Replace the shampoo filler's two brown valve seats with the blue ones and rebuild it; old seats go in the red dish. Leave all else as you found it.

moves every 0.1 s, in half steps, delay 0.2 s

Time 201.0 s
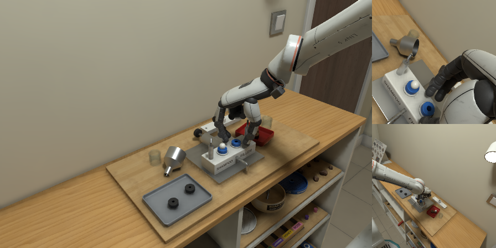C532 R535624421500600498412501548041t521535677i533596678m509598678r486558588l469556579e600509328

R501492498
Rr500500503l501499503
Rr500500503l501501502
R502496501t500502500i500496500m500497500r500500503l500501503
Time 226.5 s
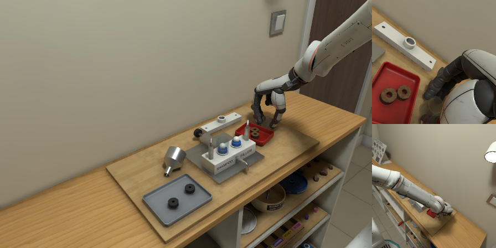C532 R569637464500600501440499580028t521540676i534587678m509591678r486558586l469557578e601516354

R494464490
R486456479
R474448464l500500499
R466442453499500502500t501506499r500500499
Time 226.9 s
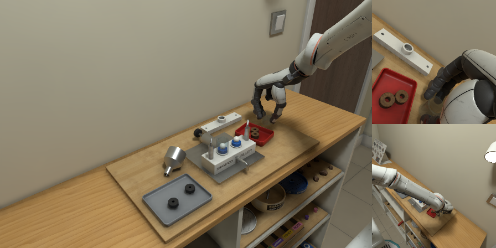C532 R567629461500600502440499580028t521540676i534587678m509591678r486559585l469557577e601514348

R460440448t501507499i499496499m500497499r500500498l500501498
R459444445r500501498
R455446443r500501498l501501498
R452448439497500501500
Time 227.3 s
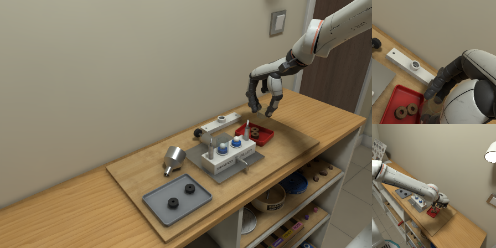C532 R558617449499600502441498580028t521540677i534587678m509591678r486560583l469558575e601510334

R452454439
R452460437
R449468433
R447478432499500502500
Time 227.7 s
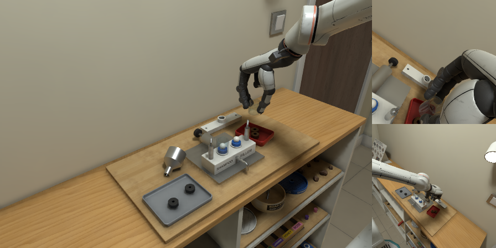C532 R547607436499600502441498581028t521540677i534587678m509591678r486560582l470558574e603509321

R450500436
R453524442
R468542461
R486546479
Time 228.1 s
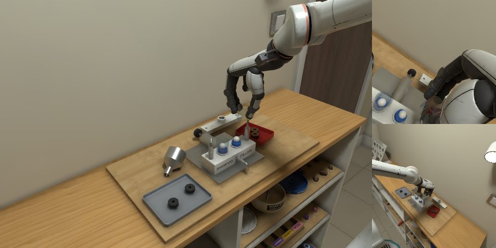C532 R536609423499600502441498581028t521540677i534587678m509591678r486560582l470558574e606509313

R496538491
R499524497498500504500
R500512500
hold
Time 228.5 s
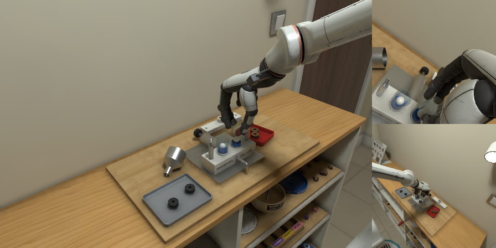C532 R534616421498600501441498581028t521540677i534587678m509591678r486560582l470558574e605509315

hold
R503498499
R503502499
R502514501499500502500
R504524502
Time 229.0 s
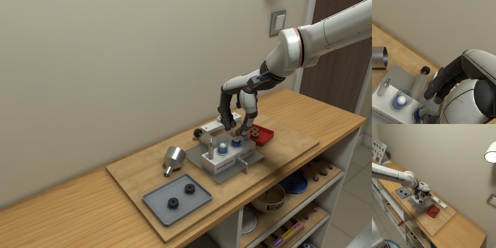C532 R534617421497600501441498581028t521540677i534587678m509591678r486560582l470558574e605509316

R504526502499500502500
R503518499
R501514498
R500510500
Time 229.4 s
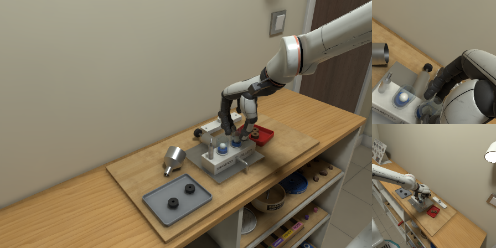C532 R535622421496600500441498581028t521540677i534587678m509591678r486560582l470558574e604508318

R500508500
R503508499
R503506499
R501504498
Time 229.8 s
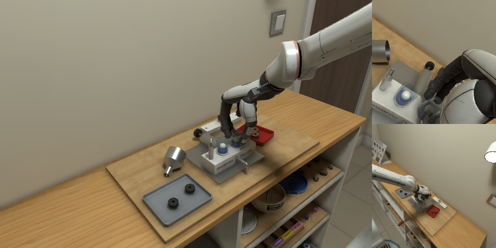C532 R535625421496600500441498581028t521540677i534587678m509591678r486560582l470558574e603509319

R501502498
hold
hold
R500500500
Rt500505499i500497499m500498500
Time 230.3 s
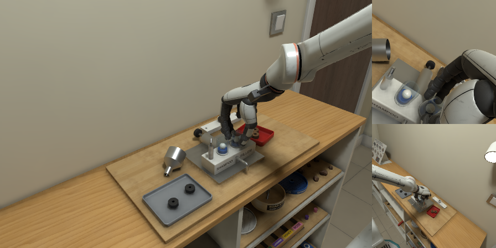C532 R535625421496600500441498581028t521540677i534587678m509591678r486560582l470558574e603509320

Rt500502500i500499500m500499500
Rt500499500i500501500m500501500
Rt500499500i500502500m500501500
Rt500498500i500502500m500502500
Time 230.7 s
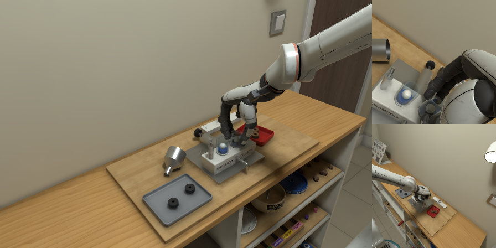C532 R535625421496600500441498581031t521538677i534589678m509593678r486560582l470558574e603509320

R503498499t500497500i500503500m500503500
R503496499t500495500i500507500m500506500r500499502l500499502
R500492500t500490500i500513500m500511500l500500504
R500486500t500490500i500514500m500511500r500499503l500499505
R502478501t500494500m500507500r500496505l500500504
R503468499r500496505l500499503
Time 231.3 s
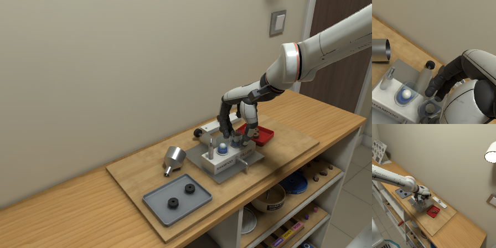C532 R535624421496600500441498581048t521531677i534599678m509602678r486559584l469558577e603509319

R501460498r500498505l500500502
R501456503l500500502
R500454518r500501502l501500502
R496460538r500501502
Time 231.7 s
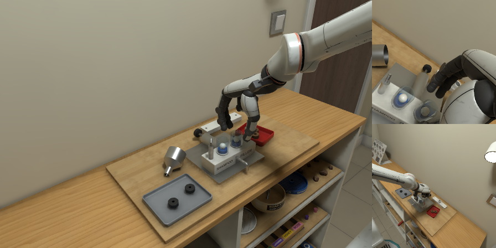C532 R535617421496600500441497581058t521527677i534606678m509606678r486555590l469557581e605509315

R493480562499500497500r500501502l501499501
R492502581r500501502l500499501
R491518588501500498500l500499501
R491528588503500499500l500499501
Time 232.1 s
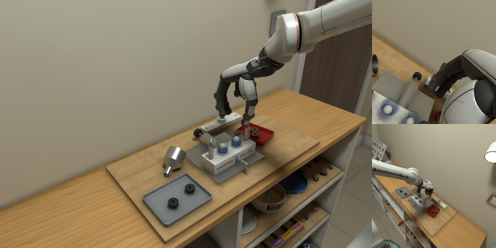C532 R533611434497600500441499581058t521527677i534606678m509606678r486557593l470556583e601509325

R492534586
R493538584503500499500
R493540580
R493542575504500500500
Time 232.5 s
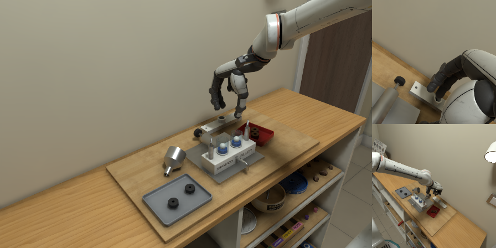C532 R532617451499600499441500580058t521527677i534606678m509606678r486557594l469556584e593513343

R495542563
R496536547504502500500
R497526528
R500518513
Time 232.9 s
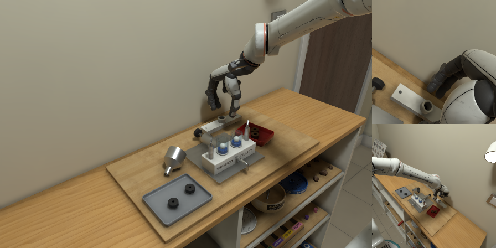C532 R530627466500600500440500580058t521527677i534606678m509606678r486557594l469555584e588519357

R500510504
R500502500
hold
hold
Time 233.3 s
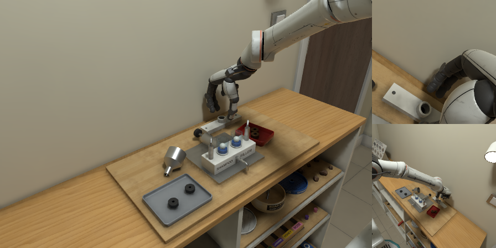C532 R530631470500600501441499581058t521527677i534606678m509606678r486557594l469555584e588520359

R501520498t501504500i500496500m500497500
R499540497500502500500t501506500i500493500m500495500
R499546497m500495500
R501534498t500505500i500493500m500495500
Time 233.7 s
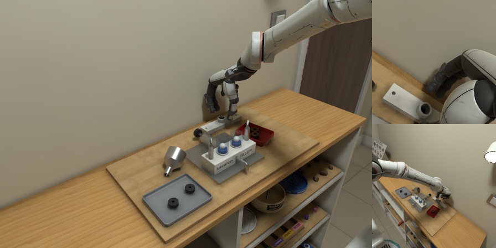C532 R530633470500600501441499581054t521529677i534604678m509605678r486557594l469555584e587521361

R503520499t500505500i500493500m500495500
R501510498t500505500i500493500m500495500
R501504498t500505500i500499500m500495500
Rt500500499m500495500
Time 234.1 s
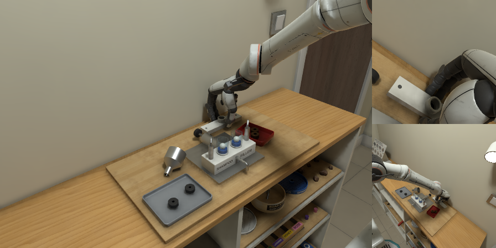C532 R530640470500600501442499581039t522536677i534595679m509597678r486557594l469555584e586523363

Rm500499500
Rt500510498i499491498m500496498r500500499l501500499
Rt501521496i498487497m499493497r500500496l501501496
Rt502528493i498485496m499489496
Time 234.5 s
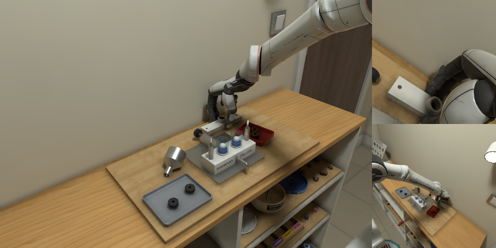C532 R530641470500600501442499581038t522535676i534595679m509595678r486557594l469555584e586523363

Rr500500496l501501496
Rm500489496r500500496l501501497
Rt503525493r499500496l501501497
Rr499501496l500501497
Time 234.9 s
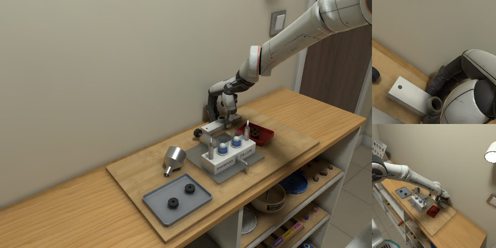C532 R530641470500600501442499581034t521538676i534593678m509594678r486557589l470557580e586523363

Rr500501496l500500497
Rr500501496l500501497
hold
Rr499501497l500501497
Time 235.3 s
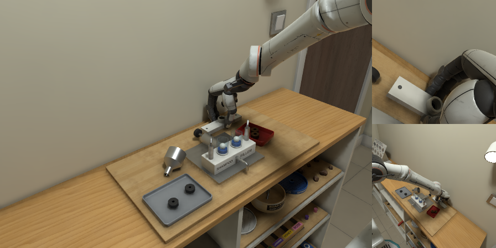C532 R530641470500600501442499581034t521538676i534593678m509594678r486558583l470558575e586523363

R503498499
Rr500502498
R501496498
R501492498
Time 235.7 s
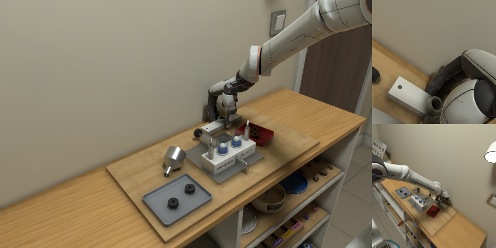C532 R530641470500600501442499581034t521538676i534593678m509594678r486559580l469559572e586523363

R501484498r499502499
R501474498
R501464494
R501452485
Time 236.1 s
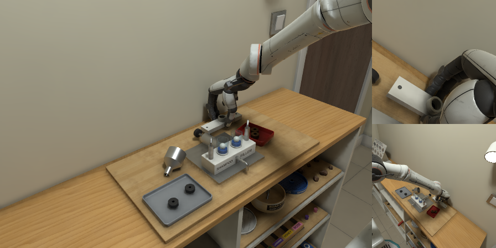C532 R530638470500600501442499581034t521538676i534593678m509594678r486561579l469559572e586522362

R501442467
R502434445
R501434424
R502440413
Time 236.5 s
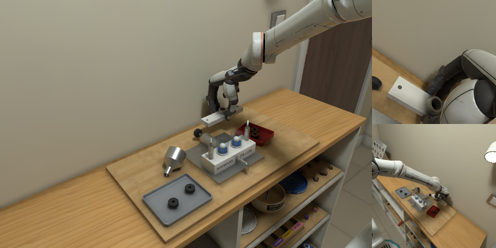C532 R530624461499600502442498581034t521538676i534593678m509594678r486561579l469559572e589517352

R501446406498502499500
R500450403
R499456401
R502462400
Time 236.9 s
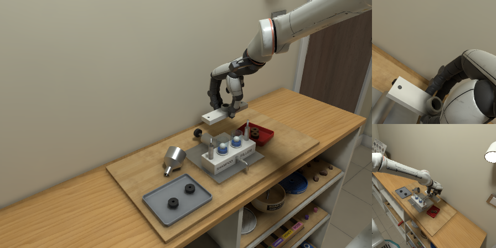C532 R529614443499600503443497582034t521538676i534593678m509594678r486561579l469559572e596510332

R504470405
R501480420
R501492442
R500504464
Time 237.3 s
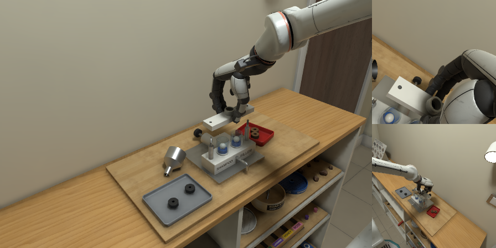C532 R529607421499600503443497582034t521538676i534593678m509594678r486561579l469559572e606509315

R501508480
Rt504525493i498485496
hold
hold
